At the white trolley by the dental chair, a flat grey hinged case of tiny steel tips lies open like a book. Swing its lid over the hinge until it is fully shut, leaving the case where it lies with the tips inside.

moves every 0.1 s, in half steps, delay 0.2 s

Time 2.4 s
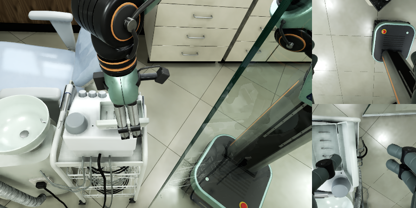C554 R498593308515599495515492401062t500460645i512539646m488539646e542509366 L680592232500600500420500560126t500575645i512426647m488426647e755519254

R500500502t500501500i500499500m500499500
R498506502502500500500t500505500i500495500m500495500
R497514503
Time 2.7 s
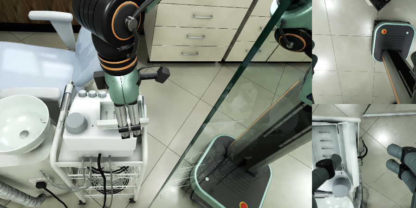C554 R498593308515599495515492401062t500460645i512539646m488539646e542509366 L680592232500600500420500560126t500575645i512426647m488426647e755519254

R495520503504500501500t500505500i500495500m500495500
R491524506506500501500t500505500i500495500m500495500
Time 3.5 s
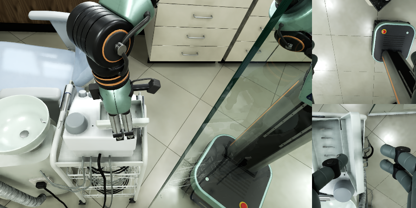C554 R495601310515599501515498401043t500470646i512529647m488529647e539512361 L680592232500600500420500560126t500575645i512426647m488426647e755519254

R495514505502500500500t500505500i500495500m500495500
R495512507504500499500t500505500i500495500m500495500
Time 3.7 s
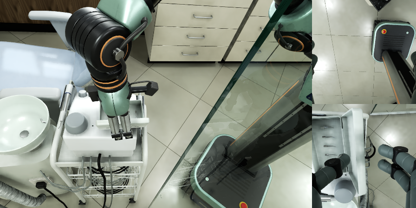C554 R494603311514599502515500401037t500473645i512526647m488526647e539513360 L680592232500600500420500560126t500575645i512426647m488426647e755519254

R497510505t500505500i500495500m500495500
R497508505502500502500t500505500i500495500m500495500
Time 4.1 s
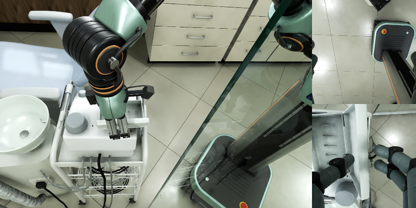C554 R493606311515599504515502401025t500479645i512521647m488521647e537515358 L680592232500600500420500560126t500575645i512426647m488426647e755519254

R498504502502500500500t500505500i500495500m500495500
R498502502t500505500i500495500m500495500
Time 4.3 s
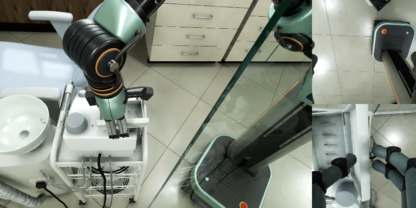C554 R493607312514599505515503401019t500482645i512518647m488518647e537515358 L680592232500600500420500560126t500575645i512426647m488426647e755519254

R500500502t500505500i500495500m500495500
Rt500505500i500495500m500495500
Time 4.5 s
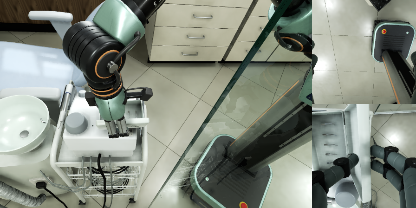C554 R492608312514599506515504401014t500485645i512515647m488515647e537516357 L680592232500600500420500560126t500575645i512426647m488426647e755519254

Rt500505500i500495500m500495500
Rt500505500i500495500m500495500
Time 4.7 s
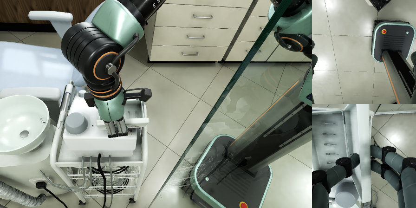C554 R492608312515599506515504401008t500488645i512512647m488512647e537516357 L680592232500600500420500560126t500575645i512426647m488426647e755519254

Rt500500499i500499500m500495500
Rt500505497i500495498m500496498
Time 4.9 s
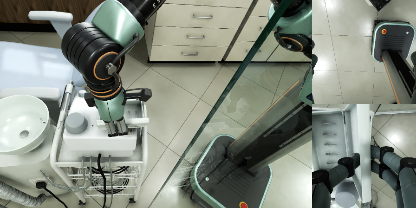C554 R492608312514599506515504401003t500490646i512510647m488510647e537516357 L680592232500600500420500560126t500575645i512426647m488426647e755519254

Rt500515492i500488494m500489494
R500496508t500524487i500482491m500484491
R499492516496500501500t500525486i500481490m500482491
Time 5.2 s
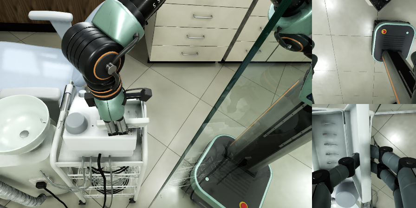C554 R492608312514599506515504401002t500490646i512510647m488508647e537516357 L680592232500600500420500560126t500575645i512426647m488426647e755519254

R499488523492500500500
R497488525487500499500t500522487m500482491
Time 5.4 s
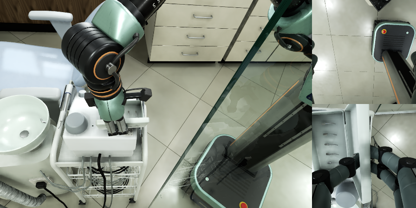C554 R492608312515599506515504401000t500492645i512509646m488507646e537516358 L680592232500600500420500560126t500575645i512426647m488426647e755519254

R496492529483500497500
R496494529479500496500
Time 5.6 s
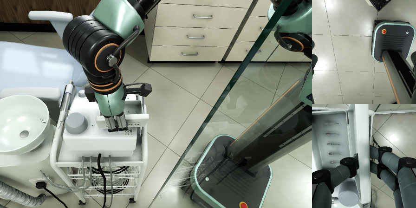C554 R492607314514599503515501401000t500493645i512508646m488507646e537516362 L680592232500600500420500560126t500575645i512426647m488426647e755519254

R496496529472500496500
R498498529468500495500
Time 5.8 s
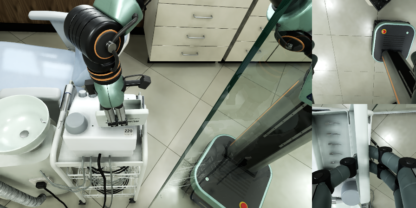C554 R491606317515599497515495401000t500493645i512508646m488507646e536517370 L680592232500600500420500560126t500575645i512426647m488426647e755519254

R498500527472500496500
R498500521476500495500
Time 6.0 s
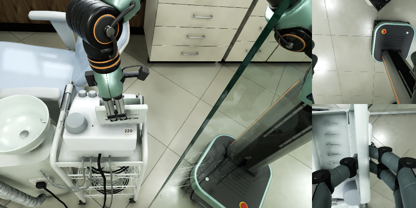C554 R491606320517598487515484402000t500493645i512508646m488507646e535521380 L680592232500600500420500560126t500575645i512426647m488426647e755519254

R500500510487500497500
L502500500
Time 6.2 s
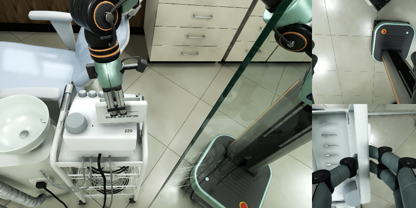C554 R490606323518595476514473405000t500493645i512508646m488507646e534528390 L680592232500600500420500560126t500575645i512426647m488426647e755519254

hold
hold
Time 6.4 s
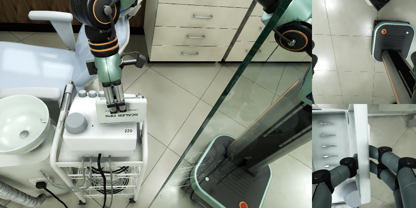C554 R490606324520593470514467406000t500493645i512508646m488507646e534532394 L680592232500600500420500560126t500575645i512426647m488426647e755519254

hold
R502496502498500500500
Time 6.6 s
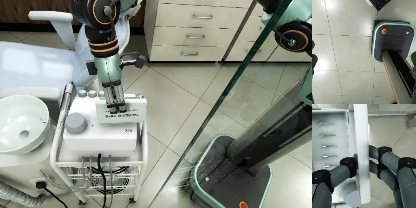C554 R490607324520594471514468406000t500493645i512508646m488507646e534532394 L680592232500600500420500560126t500575645i512426647m488426647e755518254

R503496497
R506496489
